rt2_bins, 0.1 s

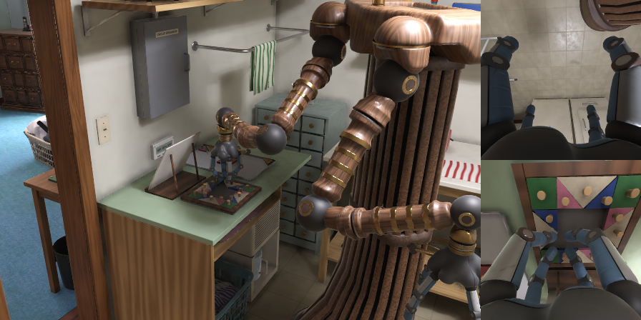R 449 -413 68, -1 0 -100, 100 2 -1, 30, tips 0 -25 179, 25 0 179, 0 25 179, -25 0 179. L 80 623 137, 0 0 -100, 0 -100 0, 195, tips 0 110 179, 110 0 179, 0 -110 179, -110 0 179. Base. Camera 823 1430 959, -21 -89 -39, -97 23 1

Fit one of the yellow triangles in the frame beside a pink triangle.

0 127 105 128 128 128 111 215 128 128 128 128 128 128 128 128 128 128 128 128 128 128 128 128 128 128 0 128 128 128 128 128 128 128 128 128 128 128 128 128 128 128
